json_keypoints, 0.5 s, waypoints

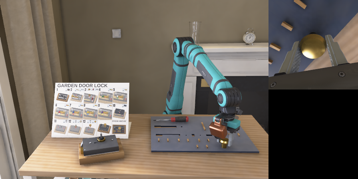R 721 199 46, 0 0 -100, 64 77 0, 45. Camera 1789 -126 681, -94 -9 -33, -8 100 -3
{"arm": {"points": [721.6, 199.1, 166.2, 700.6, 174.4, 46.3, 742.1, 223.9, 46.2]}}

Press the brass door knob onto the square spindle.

{"arm": {"points": [721.9, 195.7, 194.7, 703.7, 174.8, 74.8, 739.2, 216.4, 74.6]}}
